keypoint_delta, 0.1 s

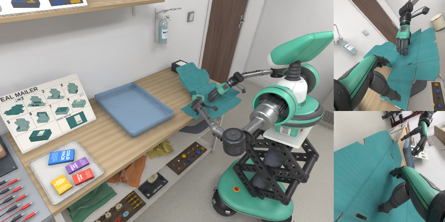R 408 848 1297, -37 86 34, -71 -3 -71, 96, tips 15 -12 122, 21 106 124, 4 107 126, -13 107 122, -28 104 102. L 255 794 1109, 5 89 45, -22 45 -87, 96, tips 15 12 123, 21 -106 124, 4 -106 125, -13 -107 122, -28 -104 102. Base. Camera 1643, 3 61 79, 100 -5 0

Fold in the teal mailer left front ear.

R499514503498499494510503505t505503501i504492502m500500500 L493509470517498528517474513t500500501m500499500r500500500l500500500
